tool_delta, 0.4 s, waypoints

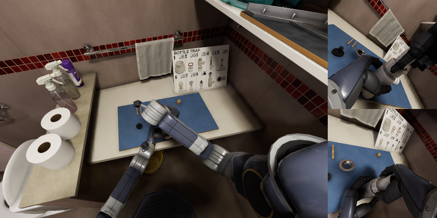R 15 562 359, 1 100 -3, 49 2 87, 43, tips 14 17 124, 24 75 125, 6 75 125, -10 43 56, -22 42 51. L 17 623 362, 87 14 48, 48 -1 -88, 51, tips 17 -10 125, 24 -75 125, 6 -76 125, -10 -43 56, -22 -42 51. Base. Head -14 52. Camera 1520, 0 79 61, 100 0 0

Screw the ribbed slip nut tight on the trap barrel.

R497499502500498503485t504536489i498480496m501481494r500499500l501499500 L499502500500500500485t500462491i498518496m499519494r500500500l500500500 B500500500 E501500
